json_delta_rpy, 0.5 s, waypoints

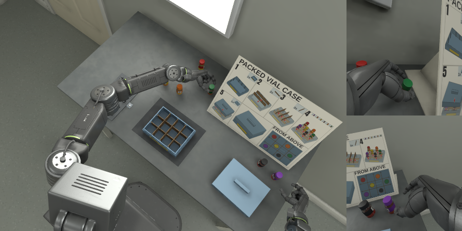R 526 -406 75, 39 67 -63, 87 -50 0, 23, tips 13 15 105, 12 64 105, 5 36 62, -9 34 56, -18 32 50. L 705 78 56, 0 -82 -57, -100 0 0, 23, tips 13 -15 105, 13 -63 105, 5 -37 63, -9 -33 55, -18 -32 50. Base. Camera 170 -133 1093, 29 23 -93, 62 -78 0

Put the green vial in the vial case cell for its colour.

{"right": {"grip": 0.28, "thumb": {"thumb_x": -0.7, "thumb_y": 0.2, "thumb_z": -0.1}, "index": {"index_x": -0.1, "index_y": 0.0, "index_z": 0.0}, "middle": {"middle_x": 0.0, "middle_y": 0.8, "middle_z": 0.1}, "ring": {"ring_x": -0.1, "ring_y": 0.4, "ring_z": -0.4}, "little": {"little_x": 0.2, "little_y": -0.1, "little_z": 0.0}}, "left": {"position": {"x": -0.9, "y": -1.9, "z": 1.0}, "rotation": {"roll": 0.1, "pitch": 0.0, "yaw": 1.0}, "grip": 0.11, "thumb": {"thumb_x": 0.1, "thumb_y": -10.0, "thumb_z": 0.0}, "index": {"index_x": 0.1, "index_y": 8.7, "index_z": 0.0}, "middle": {"middle_x": -0.2, "middle_y": 0.0, "middle_z": 0.4}, "ring": {"ring_x": -0.1, "ring_y": 0.0, "ring_z": 0.0}, "little": {"little_x": 0.3, "little_y": 0.0, "little_z": 0.1}}, "base": {"forward": -0.1, "left": 0.1, "turn_left": 0.0}}
